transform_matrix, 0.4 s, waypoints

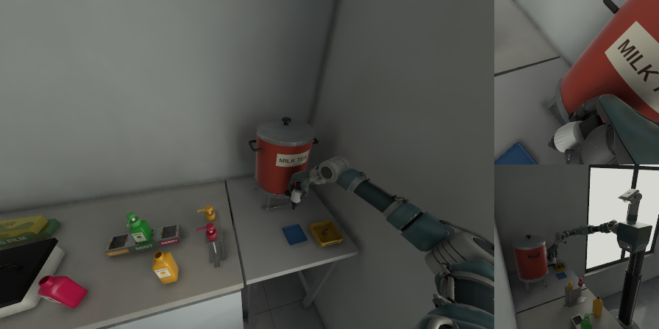R 571 -377 199, -1 0 -100, 97 25 -1, 33, tips 12 21 124, 24 71 126, 6 68 125, -9 41 58, -21 41 53. Base. Camera 139 -32 724, 78 -22 -59, -28 -96 0
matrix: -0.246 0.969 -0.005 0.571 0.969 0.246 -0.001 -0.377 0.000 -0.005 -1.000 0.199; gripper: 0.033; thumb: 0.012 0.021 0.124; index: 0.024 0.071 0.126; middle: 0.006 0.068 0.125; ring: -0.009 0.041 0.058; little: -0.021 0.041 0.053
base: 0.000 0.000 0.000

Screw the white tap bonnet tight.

matrix: 0.525 0.851 -0.004 0.569 0.851 -0.525 0.001 -0.376 -0.001 -0.004 -1.000 0.197; gripper: 0.018; thumb: 0.018 0.044 0.118; index: 0.022 0.057 0.123; middle: 0.006 0.057 0.121; ring: -0.010 0.042 0.056; little: -0.021 0.042 0.052
